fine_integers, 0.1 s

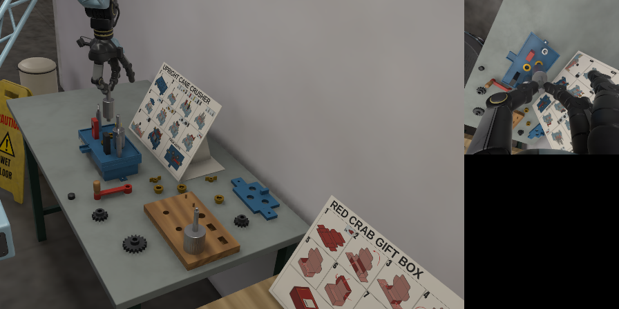R 626 593 272, 6 4 -100, 83 55 7, 6, tips 0 -17 175, 30 95 176, 0 13 177, -30 95 176. Base. Camera 86 -879 973, 51 69 -52, 83 -54 10
62568,59320,27200,14683,27339,955,624,0,-1704,17533,3034,9549,17593,0,1251,17748,-3034,9476,17612,0,0,0

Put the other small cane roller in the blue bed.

62525,59443,24361,14672,27331,1086,0,0,644,16387,3034,9629,17583,0,-2091,15791,-3034,9454,17654,13,2,0
